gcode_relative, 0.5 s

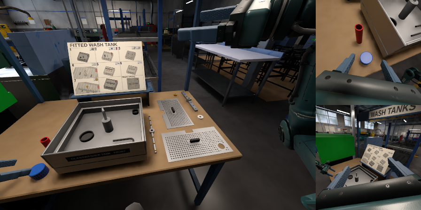R 411 -152 497, 71 70 -7, 68 -67 28, 110. L 401 416 97, 56 -34 -76, -51 -86 0, 76. Base. Head -10 34. Camera 117 -15 493, 82 -14 -56, -17 -99 0

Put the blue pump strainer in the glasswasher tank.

T2 G91 G1 X6.7 Y-2.9 Z-16.3 A0.7 B0.6 C0.6 S76.0
